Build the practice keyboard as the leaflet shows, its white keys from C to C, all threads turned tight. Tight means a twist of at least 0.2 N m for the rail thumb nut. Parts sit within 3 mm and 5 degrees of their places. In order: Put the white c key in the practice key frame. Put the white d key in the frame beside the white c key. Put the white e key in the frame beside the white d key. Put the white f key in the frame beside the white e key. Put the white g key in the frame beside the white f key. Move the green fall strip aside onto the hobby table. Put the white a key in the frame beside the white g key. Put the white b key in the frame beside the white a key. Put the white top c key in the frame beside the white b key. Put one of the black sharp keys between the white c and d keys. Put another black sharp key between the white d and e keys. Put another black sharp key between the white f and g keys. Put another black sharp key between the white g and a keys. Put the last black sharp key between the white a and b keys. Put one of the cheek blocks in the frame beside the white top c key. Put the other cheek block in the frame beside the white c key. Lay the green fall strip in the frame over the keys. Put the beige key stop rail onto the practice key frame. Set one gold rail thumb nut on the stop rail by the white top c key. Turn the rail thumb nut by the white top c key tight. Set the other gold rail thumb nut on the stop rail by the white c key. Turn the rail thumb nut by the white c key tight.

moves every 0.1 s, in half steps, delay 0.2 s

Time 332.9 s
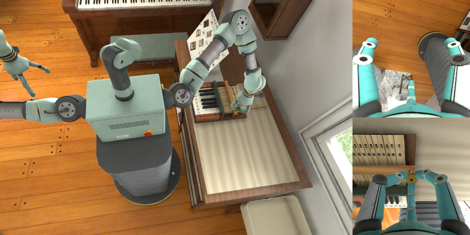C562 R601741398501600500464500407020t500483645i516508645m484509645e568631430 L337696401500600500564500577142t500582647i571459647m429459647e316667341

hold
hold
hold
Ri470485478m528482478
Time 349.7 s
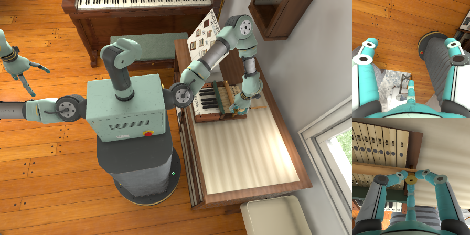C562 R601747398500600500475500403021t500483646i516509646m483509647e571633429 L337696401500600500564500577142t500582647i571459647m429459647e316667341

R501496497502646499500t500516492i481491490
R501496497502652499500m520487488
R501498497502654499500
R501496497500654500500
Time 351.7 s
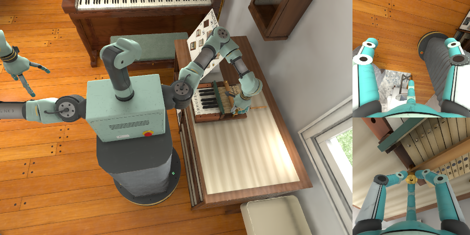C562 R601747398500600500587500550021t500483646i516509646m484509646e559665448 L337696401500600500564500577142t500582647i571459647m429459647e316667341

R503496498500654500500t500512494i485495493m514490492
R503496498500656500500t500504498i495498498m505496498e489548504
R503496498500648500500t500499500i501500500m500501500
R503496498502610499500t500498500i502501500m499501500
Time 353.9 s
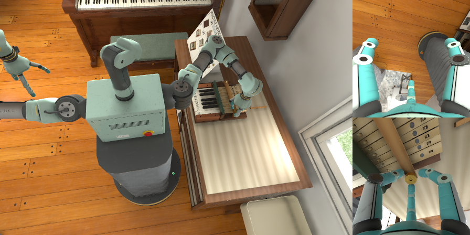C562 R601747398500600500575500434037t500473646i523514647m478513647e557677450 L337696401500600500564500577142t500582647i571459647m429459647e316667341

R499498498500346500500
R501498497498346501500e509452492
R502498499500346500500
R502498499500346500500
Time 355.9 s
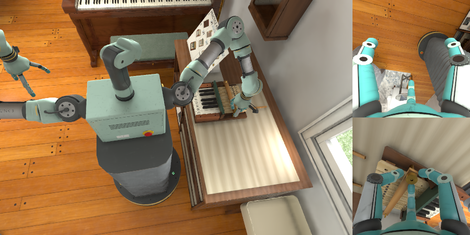C562 R601747398500600500403500477037t500473646i523514647m478513647e567642437 L337696401500600500564500577142t500582647i571459647m429459647e316667341

R502498499500354500500i495497500m504497500
R502498499500392500500t500505500i495497500m505497500e513472471
R501500497t500501500i499499499m503499499
Rt500508496i490494494m514494493
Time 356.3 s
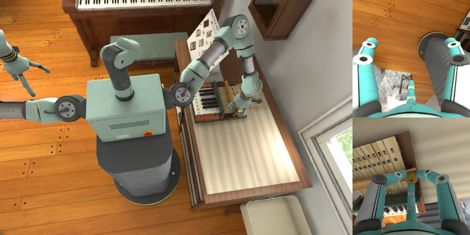C562 R601747398500600500450500413025t500481647i519511647m482510647e570636432 L337696401500600500564500577142t500582647i571459647m429459647e316667341

Rt500515492i482489489m522489487
Rt500518490i479488487m524488485
R501498497500498500500t500512494i485492493m518491491
Rt500513494i484491492m519490490
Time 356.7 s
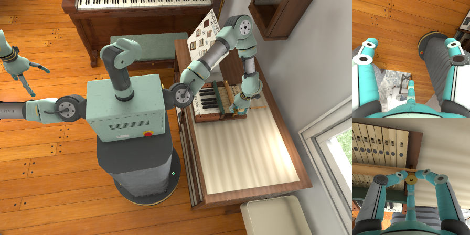C562 R601747398500600500475500403021t500482646i516509646m483509646e571634430 L337696401500600500564500577142t500582647i571459647m429459647e316667341

Ri483491491
R501496497500508500500t500515493i482490490m521489488
R501498497500546500500t500517491i480489488m523488486
R501498497500590500500t500518491i478488487m525486485
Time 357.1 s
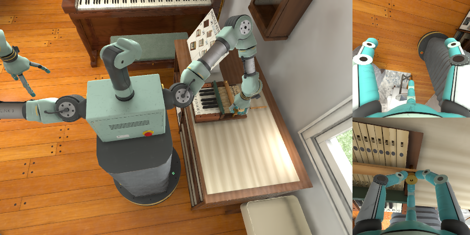C562 R601747398500600500476500403021t500483646i516509646m483509646e571634430 L337696401500600500564500577142t500582647i571459647m429459647e316667341

R501498497500628500500t500519490i477488486m525485484
R501498497500646500500i477489486m524485484
R501498497500654500500m523485485e480538536
R501496497500654500500
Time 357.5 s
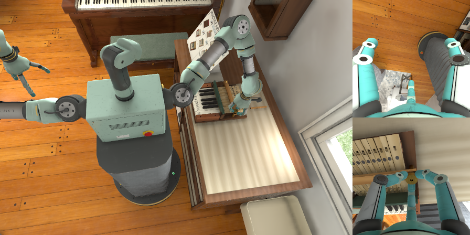C562 R601747398500600500444500417020t500483646i517508646m485510646e570637433 L337696401500600500564500577142t500582647i571459647m429459647e316667341

R501496497500654500500
R501496497500654500500t500518491i477490487
R501498497500654500500e481540530
R501498497500654500500
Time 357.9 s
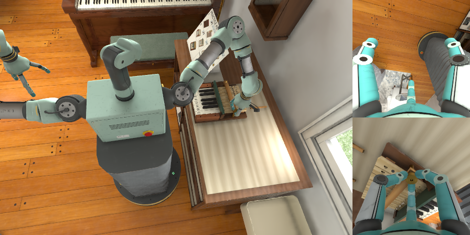C562 R601747398500600500401500485020t500483646i517508646m485510646e567643438 L337696401500600500564500577142t500582647i571459647m429459647e316667341

R499498498500654500500i477491487m522485486
R500496500500656500500e481542526
R500496500500656500500
R500496500502656499500e485542518
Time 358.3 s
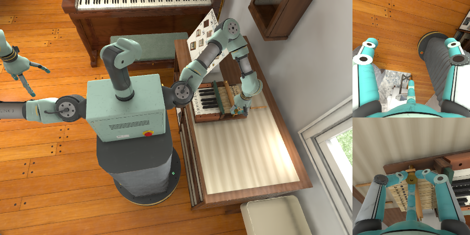C562 R601747397500600500428500570020t500483646i517509646m484510646e564651443 L337696401500600500564500577142t500582647i571459647m429459647e316667341

R500498500502654499500
R502498499502654499500
R502498499500654500500t500517491i478491488m521485486e484542517
R502496499500654500500
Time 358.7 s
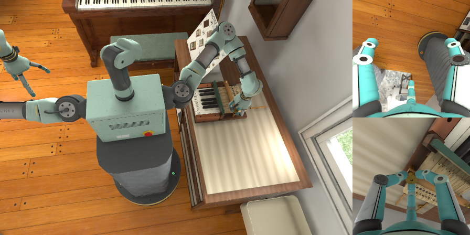C562 R601747397500600500493500600020t500483646i516509646m484509646e562656445 L337696401500600500564500577142t500582647i571459647m429459647e316667341

R503496501500654500500
R503496501500654500500e483542515
R502498499500656500500
R502498499502656499500
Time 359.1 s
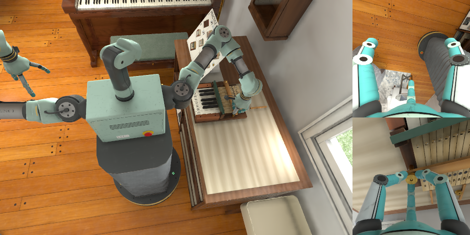C562 R601747397500600500576500565020t500483646i516509646m484509646e559665448 L337696401500600500564500577142t500582647i571459647m429459647e316667341

R502498499502656499500
R503496498502654499500t500514493i483493491m517489490e488546507
R503496498500654500500t500505498i494498498m506496497
R503496498500646500500t500499500i501500500m499500500
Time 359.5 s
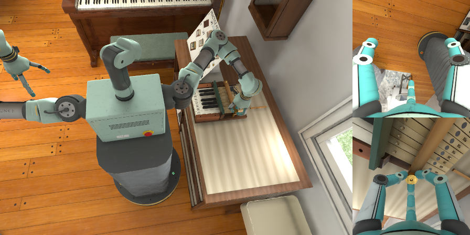C562 R601747398500600500599500488020t500483646i516509646m484508646e558673450 L337696401500600500564500577142t500582647i571459647m429459647e316667341

R502498499500608500500t500498500i502501500m499501500
R501498497500564500500t500497500i503502500m498501500
Rt500497500i504503500m497502500
Rt500494499i504503500m495503499
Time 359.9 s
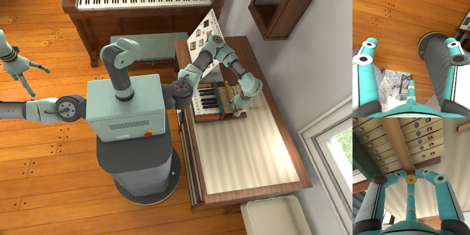C562 R601747398500600500571500429025t500480647i517509646m482510647e557678450 L337696401500600500564500577142t500582647i571459647m429459647e316667341

Rt500496500m496503500
Rt500497500i502502500
R502498499500492500500
R502498499500454500500e499478503
